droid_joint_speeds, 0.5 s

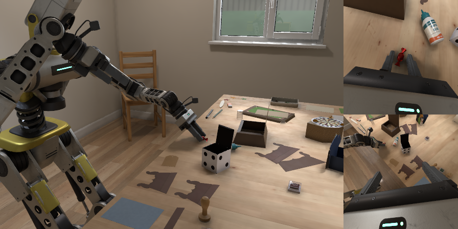R joints 69 48 -29 129 -94 88 11, 404 -116 335, 49 58 -66, 83 -54 14, 110. L joints 17 50 -28 107 -155 59 40, 527 311 16, 71 2 -70, 3 -100 0, 34. Torso joints 326. Camera 890 -823 516, -38 87 -32, 92 40 0

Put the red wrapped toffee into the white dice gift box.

[0.00, 0.00, 0.00, 0.00, 0.00, 0.00, 0.00, 0.00, 0.00, 0.00, 0.00, 0.00, 0.00, 0.00, 0.00, 0.76, 0.000]
